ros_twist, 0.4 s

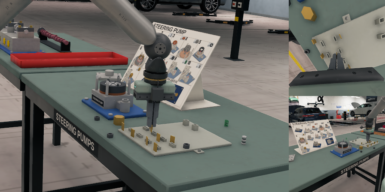R 521 -293 43, 0 1 -100, 95 -31 0, 2. Base. Camera -196 -1389 460, 51 82 -25, 86 -51 7

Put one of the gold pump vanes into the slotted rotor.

twist: {linear: {x: 0.026, y: 0.195, z: 0.080}, angular: {x: -0.01, y: 0.01, z: 0.19}}
gripper: {position: 0.000}
cmd_vel: {linear: {x: 0.000, y: 0.000}, angular: {z: 0.000}}
